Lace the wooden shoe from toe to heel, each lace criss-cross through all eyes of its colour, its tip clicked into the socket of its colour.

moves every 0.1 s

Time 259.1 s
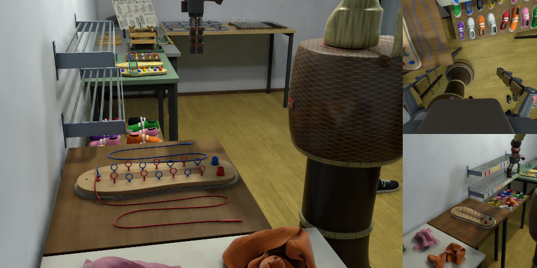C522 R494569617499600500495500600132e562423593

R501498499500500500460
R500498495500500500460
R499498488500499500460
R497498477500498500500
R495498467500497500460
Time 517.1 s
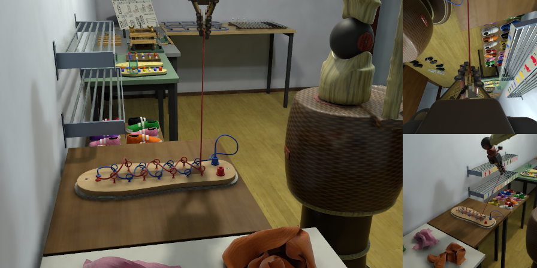C522 R502544567502583556400500504003e592451565

R501483512502500500500
hold
R500495502
hold
hold
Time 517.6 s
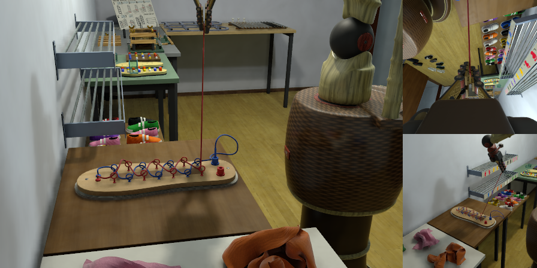C522 R502541569502582557400500504003e593451565

hold
R504497494499500500500
R509496484498501500500
R516495468497502500500
R521496455495503500500
R524496444494504500500
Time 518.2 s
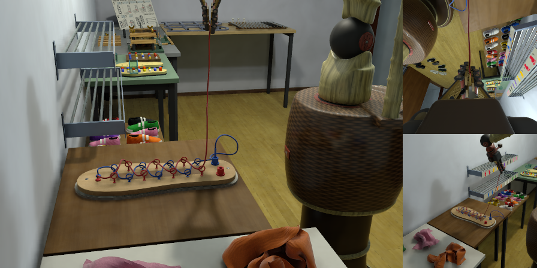C522 R507540557503584554400500506003e595450564

R527496440493505500500
R528496438492505500500
R528497439492504501500
R527501439492503501500
R526507439491503500500
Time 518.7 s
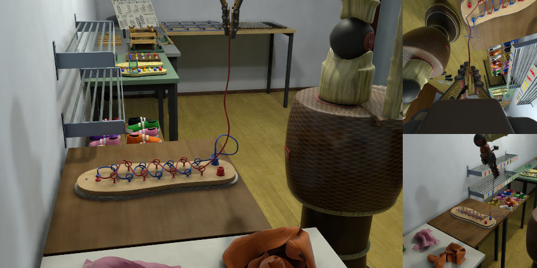C522 R519539526504590544401499512003e596450559

R524514439490502500500
R521519440490501500500
R519526442489499501500
R517532444489498501500
R515538447489497501500
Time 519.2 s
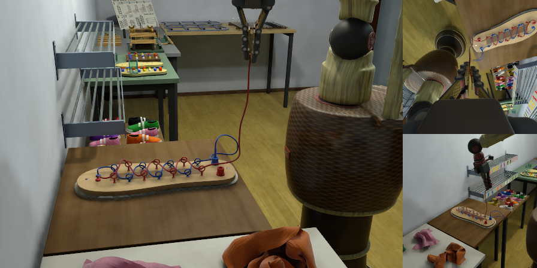C522 R529550496503595530401499513003e594453550

R513541448489496500500
R511543450488496500500
R510543450488496501500
R511543452488496501500
R510542456488496501500
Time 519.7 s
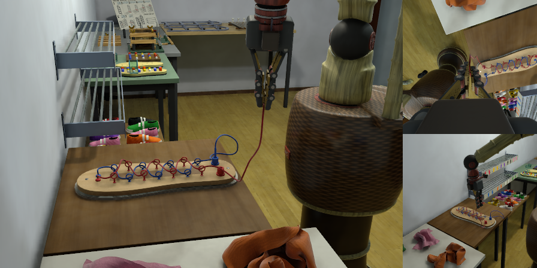C522 R534571470501599513400500506003e590459539

R506538465488498501500
R502533477487500500500
R498528491485503500500
R494526505483506501500
R488523520481510502500
